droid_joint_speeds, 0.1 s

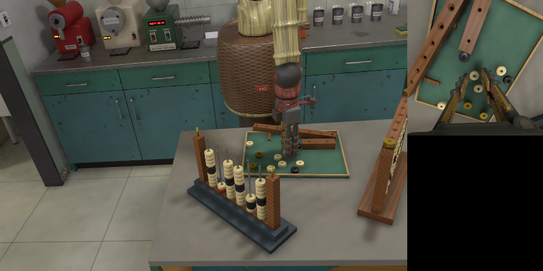R joints -7 34 38 93 1 15 78, 526 60 37, -1 0 -100, 95 31 -1, 35. Torso joints 417. Base. Camera 1549 -79 781, -83 -12 -54, -6 99 -12

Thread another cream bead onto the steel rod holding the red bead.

[0.00, 0.02, 0.00, -0.02, 0.00, 0.01, 0.17, 0.85, 0.000, 0.000, 0.000, 0.00]
